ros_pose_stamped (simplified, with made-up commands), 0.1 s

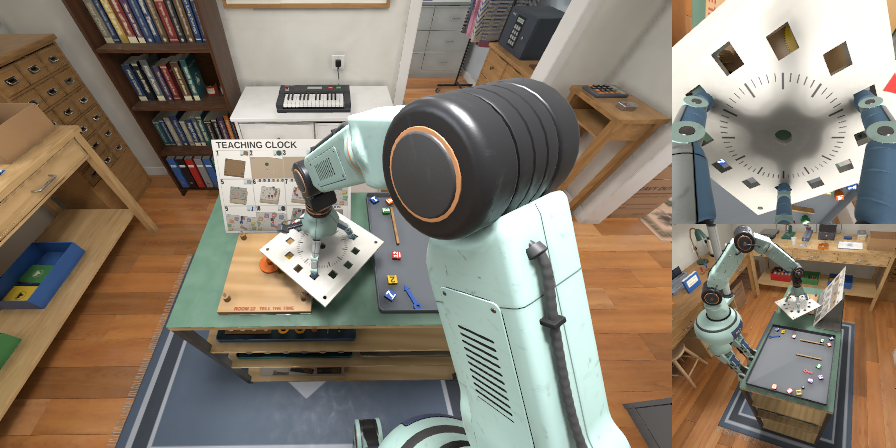R 460 248 119, 3 0 -100, 98 -19 3, 142, tips 0 -87 144, 75 43 144, -75 43 144. Base. Head 0 50. Camera 48 210 702, 64 0 -77, 0 -100 0
pose: {position: {x: 0.4599, y: 0.2478, z: 0.1186}, orientation: {x: 0.770, y: 0.638, z: 0.009, w: 0.009}}
gripper: {position: 0.1421}
thumb: {thumb_x: 0.0000, thumb_y: -0.0868, thumb_z: 0.1438}
index: {index_x: 0.0748, index_y: 0.0433, index_z: 0.1436}
middle: {middle_x: -0.0746, middle_y: 0.0431, middle_z: 0.1439}
base: {forward: 0.0000, left: 0.0000, turn_left: 0.000}
head: {pan: 0.000, tilt: 0.873}

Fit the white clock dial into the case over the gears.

pose: {position: {x: 0.4581, y: 0.2895, z: 0.1190}, orientation: {x: 0.838, y: 0.546, z: 0.009, w: 0.005}}
thumb: {thumb_x: -0.0005, thumb_y: -0.0718, thumb_z: 0.1487}
index: {index_x: 0.0557, index_y: 0.0333, index_z: 0.1499}
middle: {middle_x: -0.0533, middle_y: 0.0301, middle_z: 0.1509}
head: {pan: 0.002, tilt: 0.873}
